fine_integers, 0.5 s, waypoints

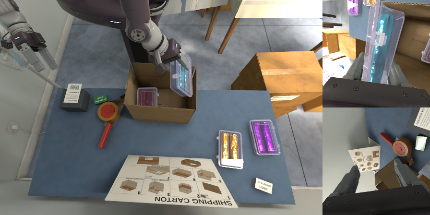R 379 -145 324, 53 60 -59, -54 -30 -79, 81. L 245 353 331, -13 55 -83, 18 -81 -56, 50. Base. Camera 585 396 825, -32 -12 -94, -29 96 -2
37942,-14456,32380,-19811,10002,-2865,8056,24481,35297,33086,-25298,-2848,985,5037,0,0,0

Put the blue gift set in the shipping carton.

37942,-14456,32380,-19832,9933,-2871,8056,25437,35591,24086,-25290,-2851,982,4437,-17,-36,6
